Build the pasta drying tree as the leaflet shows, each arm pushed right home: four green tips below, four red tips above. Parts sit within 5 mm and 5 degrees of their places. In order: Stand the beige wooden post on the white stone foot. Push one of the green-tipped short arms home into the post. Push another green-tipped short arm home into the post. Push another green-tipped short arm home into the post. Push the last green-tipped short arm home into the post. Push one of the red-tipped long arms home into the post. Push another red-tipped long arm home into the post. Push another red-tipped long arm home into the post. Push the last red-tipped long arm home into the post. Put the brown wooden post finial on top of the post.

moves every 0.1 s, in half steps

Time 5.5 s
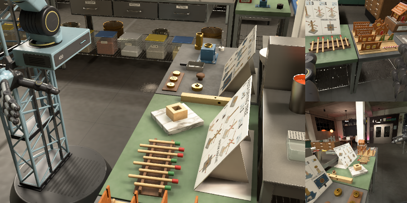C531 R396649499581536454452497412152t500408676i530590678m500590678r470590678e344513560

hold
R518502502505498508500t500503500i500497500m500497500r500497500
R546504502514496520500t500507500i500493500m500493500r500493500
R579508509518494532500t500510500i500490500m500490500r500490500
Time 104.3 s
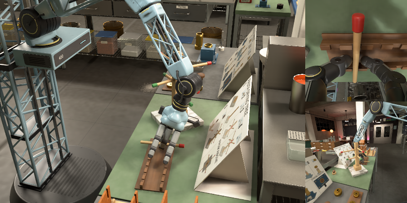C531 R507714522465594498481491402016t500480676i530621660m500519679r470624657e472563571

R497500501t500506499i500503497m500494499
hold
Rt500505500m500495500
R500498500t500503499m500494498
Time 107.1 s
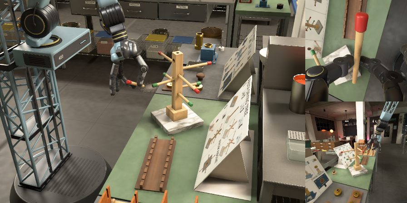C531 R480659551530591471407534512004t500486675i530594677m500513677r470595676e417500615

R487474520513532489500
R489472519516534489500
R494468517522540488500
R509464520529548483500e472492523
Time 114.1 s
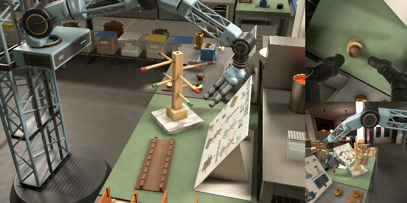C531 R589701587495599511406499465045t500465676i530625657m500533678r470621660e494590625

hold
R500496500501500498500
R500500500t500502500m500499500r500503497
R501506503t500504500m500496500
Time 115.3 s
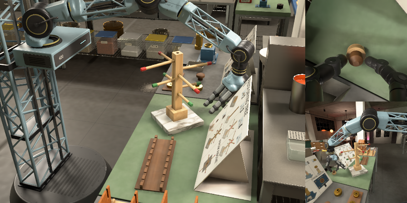C531 R589710589496599511406500465035t500470675i530624658m500528678r470620662e495595624

Ri500501499r500505496
Rr500504496
Rr500502498
Rt500501500m500499500
R500502500t500504500m500496500
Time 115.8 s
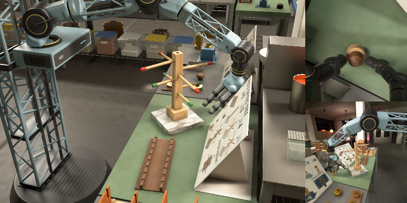C531 R589710588496599511406500465036t500469676i530625657m500529678r470624657e495595624

Rm500495500
R500502500t500504500m500495500
Rt500504500m500495500
Rt500504500m500495500
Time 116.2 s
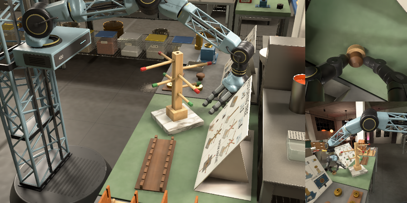C531 R589711589496599511406500465026t500474676i530625657m500523678r470625657e495596624

Rt500502500m500496499
Rt500508497i500496503m500485494r500495504
Rt500515494i500493506m500475489r500493506
R500494500t500518493i500493506m500472488r500493506
R500486500t500519493i500492506m500472488r500492506
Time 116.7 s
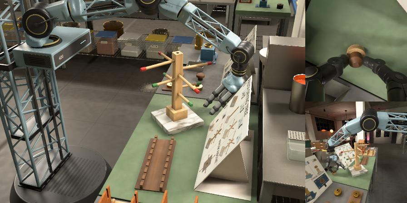C531 R589710589496599511406500465023t500475675i530619662m500522677r470619662e495595624

R500478500t500518493i500492506r500492506
R498474499i500492506r500492506
R500472500i500492505r500492505
R500474500i500492505r500492505
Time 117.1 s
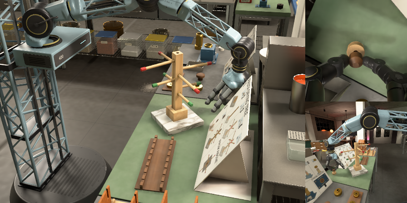C531 R589705588496599511406500465023t500475675i530609669m500522677r470609669e495592624

R500484500i500493504r500493504
Ri500493504r500493504
R500498500
hold
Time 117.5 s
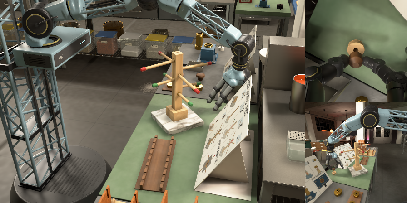C531 R589703588496599511406500465023t500475675i530600674m500522677r470600674e494591624

R500498500i500497501r500497501
R500478504499490494500
R502454513494480487500i500497501r500497501
R500438523486464480500i500497501r500497501
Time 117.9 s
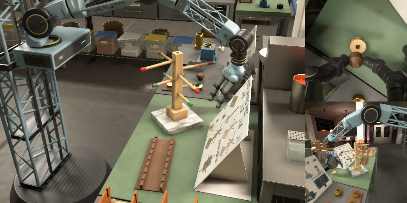C531 R590697590501600508410505456023t500475675i530597675m500522677r470597675e493584627

R497442531481450474500
R499448532477442472500
R497448528475436473500
R495448523474434477500e456420541
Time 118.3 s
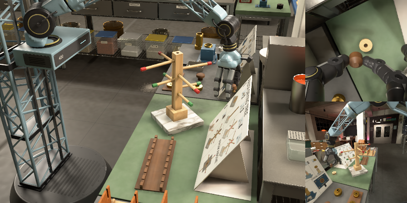C531 R590686596520598496440509420023t500475675i530595676m500522677r470595676e485564639

R495448516472432481500e458426526
R496448510472432485500
R496446500471432489500
R493446493474430493500
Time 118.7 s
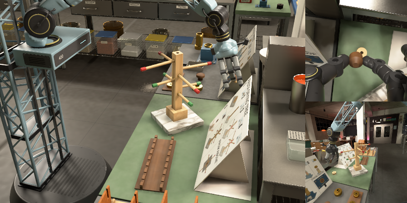C531 R589674597533594489487493401023t500475675i530595676m500522677r470595676e477549641

R490444489474430496500
R486442484475432499500
R483442485476432501500
R480442483476430501500
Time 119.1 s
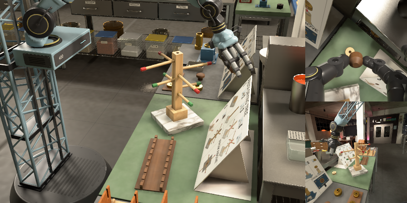C531 R586662594539592490538474411023t500475675i530595676m500522677r470595676e469537632

R477442484474430500500
R472444485473430502500
R470446488472432504500
R466448486472432504500
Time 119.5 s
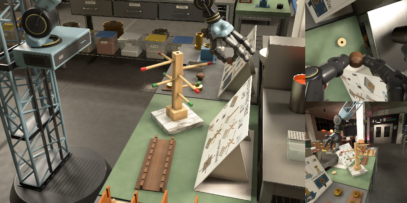C531 R580651591542590492576460448023t500475675i530595676m500522677r470595676e459526622

R462452486472432504500
R457454486472432504500
R456460487472432504500
R453464488472432504500
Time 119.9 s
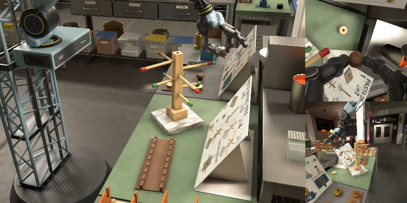C531 R571641589543590493590457502023t500475675i530595676m500522677r470595676e448517613

R450468486471432506500
R448470485471430506500
R447474484472430507500
R443478482472432507500
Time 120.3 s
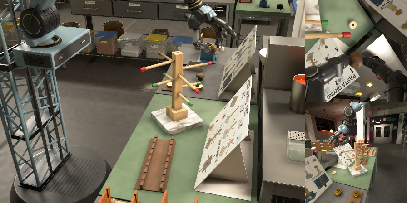C531 R560635586542591495577467555023t500475675i530595676m500522677r470595676e436511605

R442480481474432508500
R442480481476430509500
R439480477478430510500
R437478476478430512500
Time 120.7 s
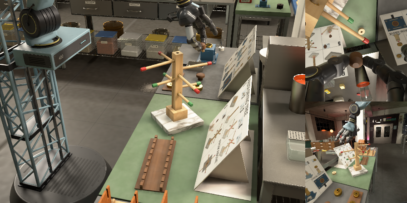C531 R546631582538593499539485591023t500475675i530595676m500522677r470595676e425506597

R436476475480430514500
R437472473482430517500
R435470472486430519500
R438474471490434520500
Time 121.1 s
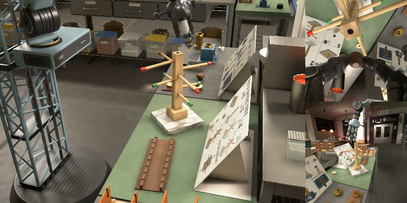C531 R532625577526597503489500599023t500476675i530595676m500522677r470595676e415504591

R441478473495438520500
R455492477497452517500
R470508484499466513500
R484514492499482509500
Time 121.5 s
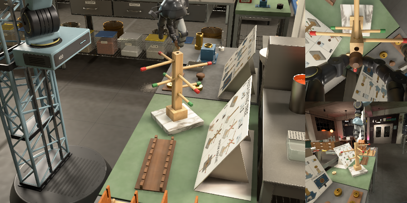C531 R523625573514599507458500591023t500476675i530595676m500522677r470595676e412504586

hold
hold
hold
R502508501498500503500
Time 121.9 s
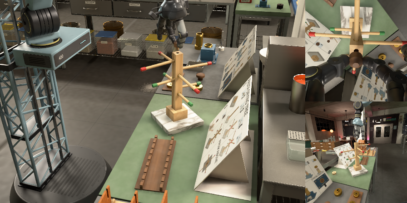C531 R523625573512599507457499590023t500476675i530595676m500522677r470595676e412505585

R502514504497500505500
R502514504
R499510502
R498510499
